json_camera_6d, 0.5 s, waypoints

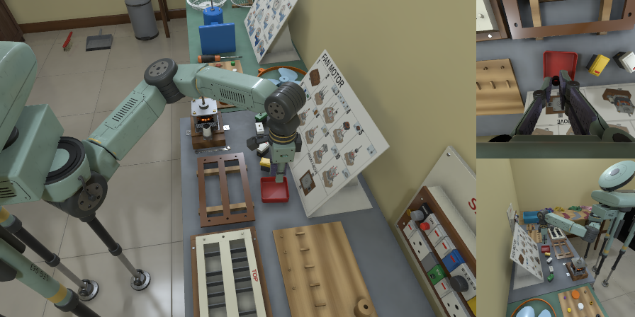R 111 42 850, 4 66 75, -5 -75 66, 13. Base. Camera 770, -4 -66 -75
{"arm": {"position": [0.111, 0.042, 0.850], "rotation": [-0.998, 0.062, 0.001, -0.045, -0.746, 0.664], "gripper": 0.013}, "base": [0.000, 0.000, 0.000]}

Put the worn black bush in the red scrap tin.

{"arm": {"position": [0.107, 0.058, 0.882], "rotation": [-0.999, 0.025, 0.025, -0.002, -0.752, 0.659], "gripper": 0.010}, "base": [0.000, 0.000, 0.000]}
